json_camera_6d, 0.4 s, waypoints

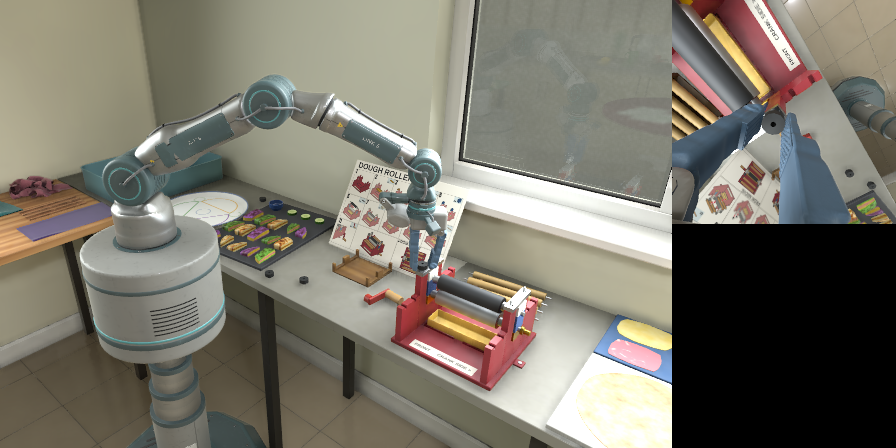R 199 98 1293, 0 90 43, -100 -3 5, 26. Base. Camera 838, 0 -90 -43
{"arm": {"position": [0.199, 0.098, 1.293], "rotation": [-0.053, 0.431, -0.901, -0.999, -0.027, 0.046], "gripper": 0.026}, "base": [0.000, 0.000, 0.000]}

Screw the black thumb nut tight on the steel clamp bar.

{"arm": {"position": [0.205, 0.094, 1.301], "rotation": [-0.838, 0.232, -0.495, -0.546, -0.367, 0.753], "gripper": 0.015}, "base": [0.000, 0.000, 0.000]}
